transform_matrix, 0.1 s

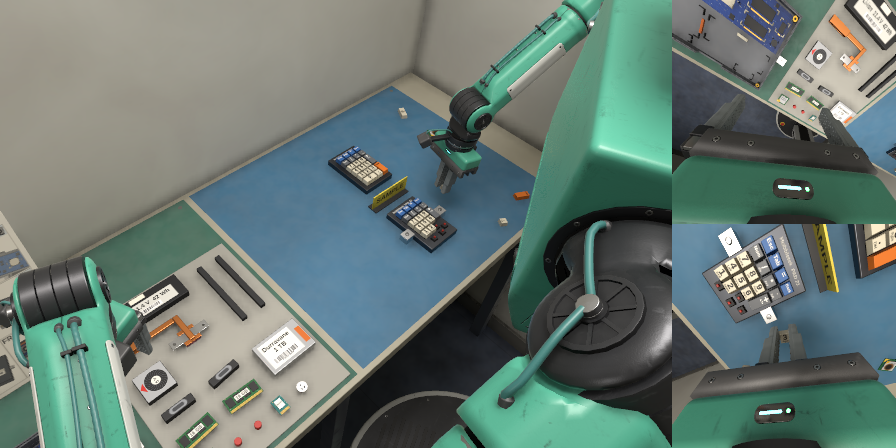R 279 -438 73, 6 7 -100, 79 -62 0, 15. L 560 309 257, 0 0 -100, 0 -100 0, 110. Base. Camera 214 486 943, 21 -62 -76, -92 -39 6
right matrix: 0.615 0.786 0.056 0.279 0.783 -0.618 0.073 -0.438 0.092 -0.001 -0.996 0.073; gripper: 0.015
left matrix: 1.000 0.000 -0.003 0.560 0.000 -1.000 -0.001 0.309 -0.003 0.001 -1.000 0.257; gripper: 0.110
base: 0.000 0.000 0.000

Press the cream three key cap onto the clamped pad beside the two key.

right matrix: 0.896 0.436 0.081 0.275 0.434 -0.900 0.042 -0.408 0.091 -0.002 -0.996 0.072; gripper: 0.000
